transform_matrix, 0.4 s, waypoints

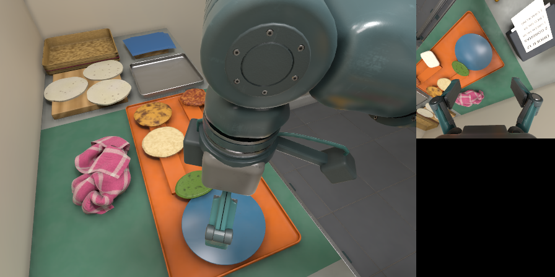R 325 562 211, 12 2 -99, -83 56 -8, 96. Camera 169 643 498, 66 -26 -71, -38 -92 -2
matrix: -0.552 -0.826 0.115 0.325 -0.830 0.557 0.024 0.562 -0.084 -0.082 -0.993 0.211; gripper: 0.096

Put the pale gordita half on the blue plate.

matrix: -0.588 -0.802 0.106 0.328 -0.804 0.594 0.036 0.562 -0.092 -0.064 -0.994 0.209; gripper: 0.056
